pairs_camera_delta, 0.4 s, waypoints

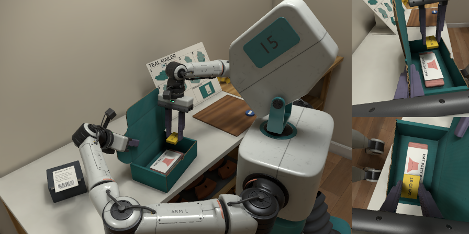R -5 73 1186, -3 92 39, -86 -22 45, 41. L -151 94 1110, 43 15 89, 86 23 -45, 3. Base. Camera 1606, -5 -85 -52

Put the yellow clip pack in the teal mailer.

R: position x=-48 y=+59 z=-34 rotation rx=-0.2 ry=+0.1 rz=+0.9 grip=-2 | L: position x=+0 y=+1 z=-1 rotation rx=-0.1 ry=+0.2 rz=+0.3 grip=-2 | base forward=+0 left=+0 turn_left=+0.0
